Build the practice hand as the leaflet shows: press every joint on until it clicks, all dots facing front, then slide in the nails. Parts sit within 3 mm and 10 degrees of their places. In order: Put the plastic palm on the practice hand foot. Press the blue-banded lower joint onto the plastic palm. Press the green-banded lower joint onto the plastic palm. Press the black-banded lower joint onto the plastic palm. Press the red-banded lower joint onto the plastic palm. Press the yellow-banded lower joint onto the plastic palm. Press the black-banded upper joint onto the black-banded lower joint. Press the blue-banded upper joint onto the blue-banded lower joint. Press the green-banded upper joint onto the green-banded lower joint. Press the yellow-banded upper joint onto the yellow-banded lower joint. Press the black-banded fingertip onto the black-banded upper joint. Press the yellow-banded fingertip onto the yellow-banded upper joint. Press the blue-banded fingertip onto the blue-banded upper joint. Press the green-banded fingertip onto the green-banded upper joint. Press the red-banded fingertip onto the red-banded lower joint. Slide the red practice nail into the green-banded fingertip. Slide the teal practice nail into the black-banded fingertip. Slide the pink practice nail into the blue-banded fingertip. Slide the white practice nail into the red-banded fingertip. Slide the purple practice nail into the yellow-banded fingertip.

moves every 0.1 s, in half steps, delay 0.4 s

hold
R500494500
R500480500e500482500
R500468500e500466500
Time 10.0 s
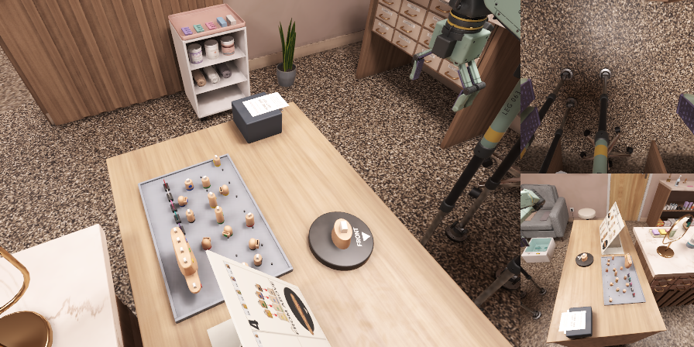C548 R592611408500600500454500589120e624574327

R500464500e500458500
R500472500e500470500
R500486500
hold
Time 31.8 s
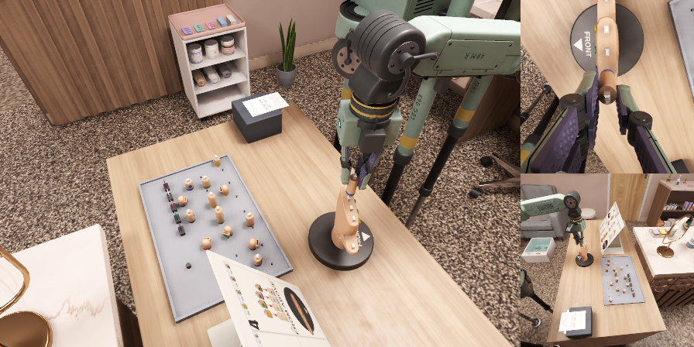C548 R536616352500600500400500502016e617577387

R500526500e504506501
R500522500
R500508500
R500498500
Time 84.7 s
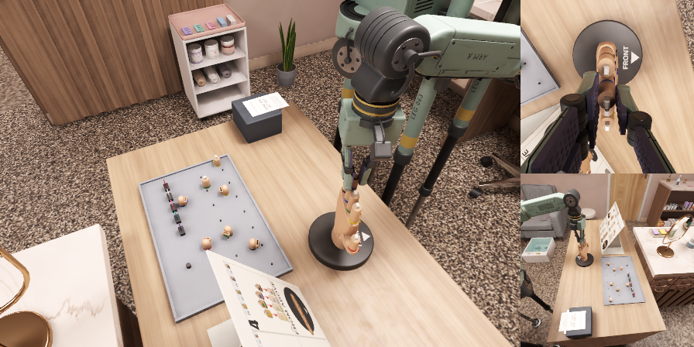C548 R536613350499600499600501497015e616578386

hold
R500498500
R500500500500500500510
hold
hold
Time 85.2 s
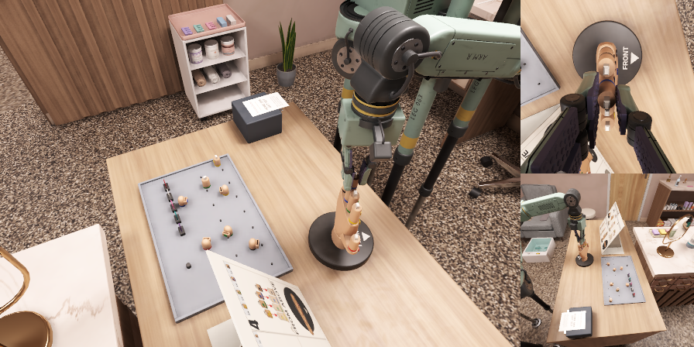C548 R536613350500600499600500497015e616577386

hold
hold
R500494500
R500486500
R500474500
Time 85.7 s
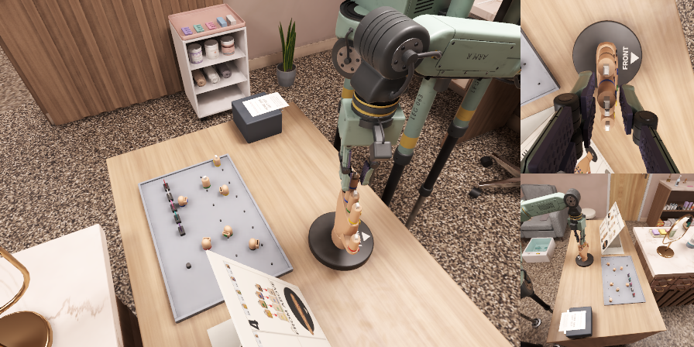C548 R536613350500600499600500497025e616577386

R500466500
R490458506500504500500
R474456512500508500500
R449476525500514498500
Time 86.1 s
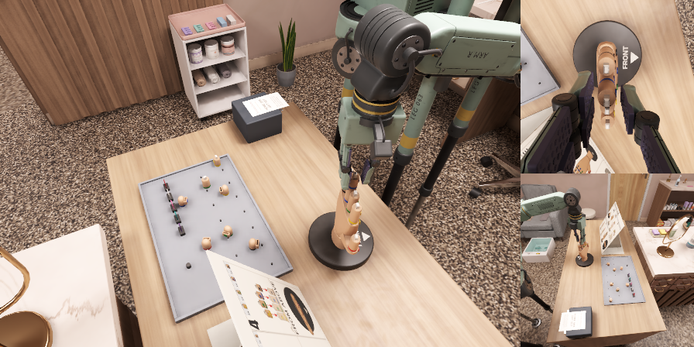C548 R536611350500600499600500497025e615576386

R428506536500522498500
R414530543500528500500
R413542545502532500500
R411548544502534500500
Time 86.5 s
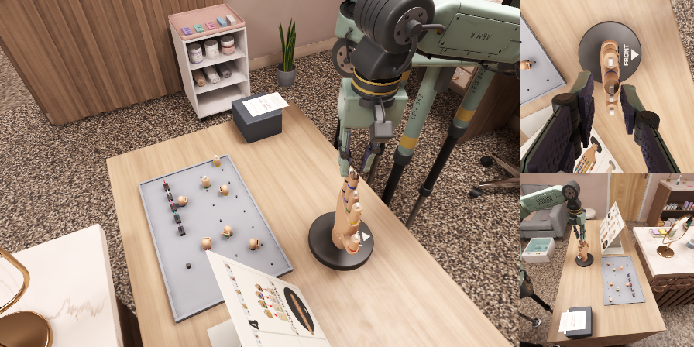C548 R533603352500600499600500493025e610571385

R414550543500534500500
R411550544500534502500
R413548545500536502500
R413548545500536502500
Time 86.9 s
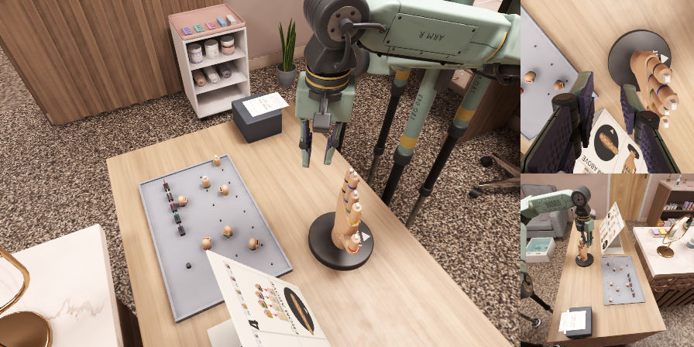C548 R516609360501600500596499473025e599572376

R413550545501536502500
R414550543502536500500
R413548545500536500500
R414548543500534502500e410528480
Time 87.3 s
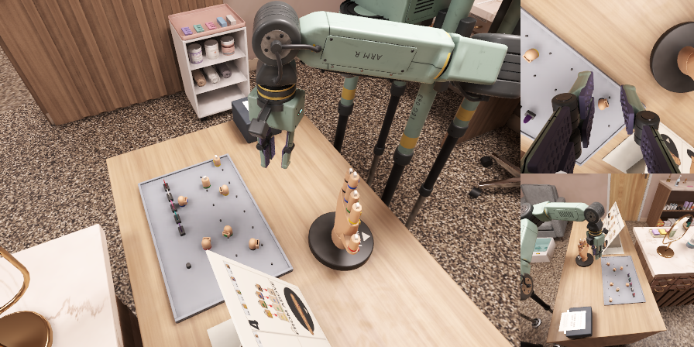C548 R498619369501600499587499450025e584575369

R414548543500532502500
R414548543500528502500
R420546540500526502500
R439542533500518502500
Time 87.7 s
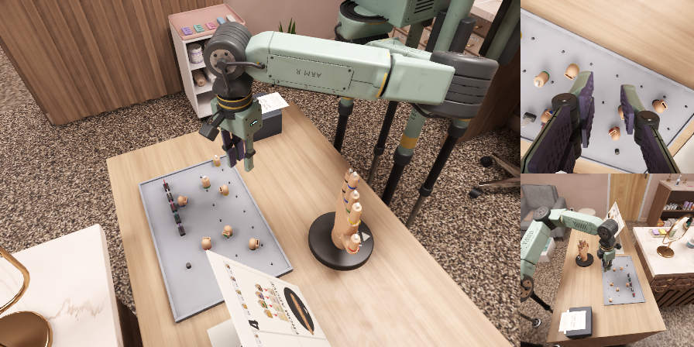C548 R480629378501600500571499430025e565579364

R460536519500512502500
R479522509
R493508502
hold
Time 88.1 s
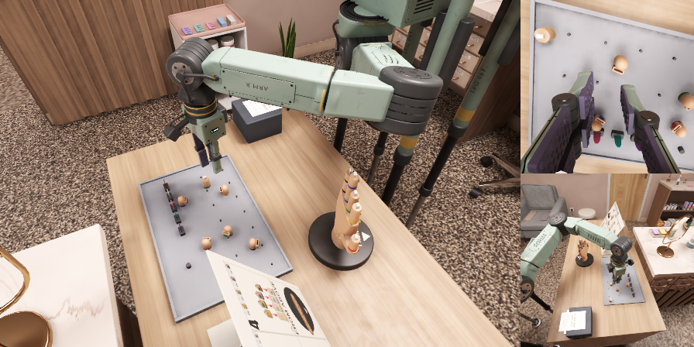C548 R463639387501600500555499417025e548584363

hold
hold
R499526498502506500500
R499552496502510500500
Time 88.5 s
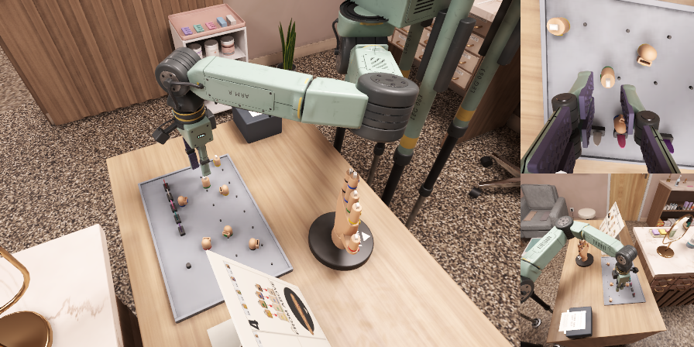C548 R459643389500600499552499415025e545585363

R499556498502508500500
R500542500
R500526500
R500514500
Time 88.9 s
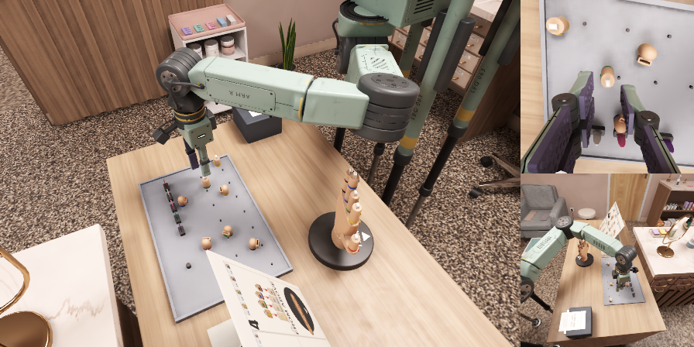C548 R459646388500600500550500414025e545588362

R500506500
hold
hold
R500500500500500500475
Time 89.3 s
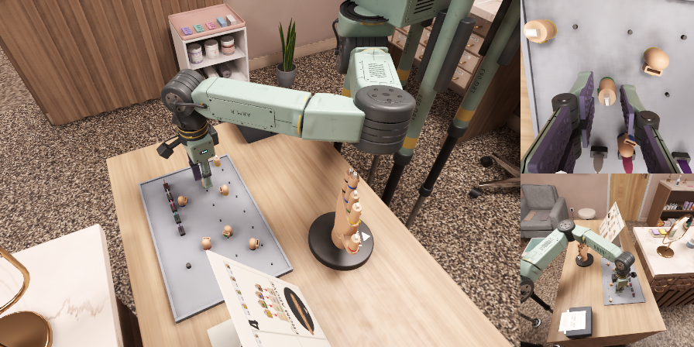C548 R459654388500600501548501412025e545591361

hold
hold
hold
hold
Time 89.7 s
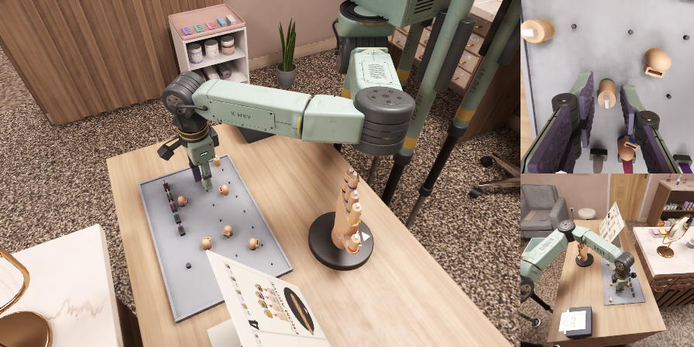C548 R459655388500600500548501412025e545592361

hold
hold
hold
hold
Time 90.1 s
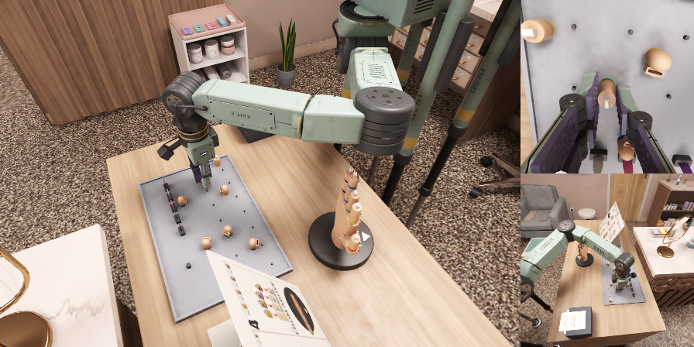C548 R459655388500600500548501412015e545592361

hold
R500482500
R504462499500502500500
R514434491500508500500
R529420482500518500500
R548416470500532500500
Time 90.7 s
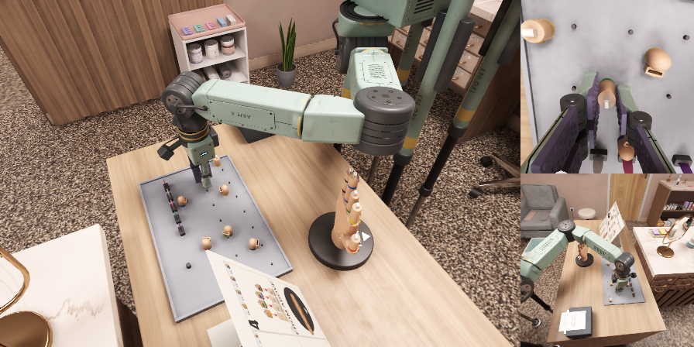C548 R459655388500600500548501412015e545591361

R565424462500544498500e564486499
R576436457500554498500
R582446452500564498500
R586452449500572500500e588482511
